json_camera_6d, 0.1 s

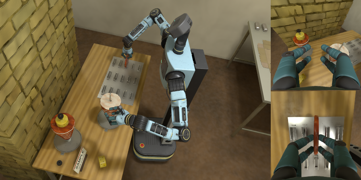R -73 -307 2003, -5 40 91, 97 22 -4, 6, tips 19 -10 130, 19 12 130, -19 11 130, -19 -11 130. L -143 137 1265, -77 -14 62, 56 -62 56, 26, tips 19 21 131, 19 -21 131, -19 -21 131, -19 21 131. Base. Camera 1531, 10 -61 -78
{"right": {"position": [-0.073, -0.307, 2.003], "rotation": [0.220, -0.887, 0.405, 0.974, 0.221, -0.045], "gripper": 0.006, "thumb": [0.019, -0.010, 0.130], "index": [0.019, 0.012, 0.130], "middle": [-0.019, 0.011, 0.130], "ring": [-0.019, -0.011, 0.130]}, "left": {"position": [-0.143, 0.137, 1.265], "rotation": [-0.307, -0.776, -0.550, 0.558, -0.615, 0.557], "gripper": 0.026, "thumb": [0.019, 0.021, 0.131], "index": [0.019, -0.021, 0.131], "middle": [-0.019, -0.021, 0.131], "ring": [-0.019, 0.021, 0.131]}, "base": [0.000, 0.000, 0.000]}

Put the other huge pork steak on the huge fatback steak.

{"right": {"position": [-0.071, -0.320, 1.987], "rotation": [0.220, -0.888, 0.404, 0.974, 0.222, -0.044], "gripper": 0.000, "thumb": [0.019, 0.008, 0.122], "index": [0.019, -0.014, 0.116], "middle": [-0.019, -0.015, 0.116], "ring": [-0.019, 0.013, 0.116]}, "left": {"position": [-0.143, 0.137, 1.265], "rotation": [-0.307, -0.776, -0.551, 0.558, -0.616, 0.557], "gripper": 0.026, "thumb": [0.019, 0.021, 0.131], "index": [0.019, -0.021, 0.131], "middle": [-0.019, -0.021, 0.131], "ring": [-0.019, 0.021, 0.131]}, "base": [0.000, 0.000, 0.000]}
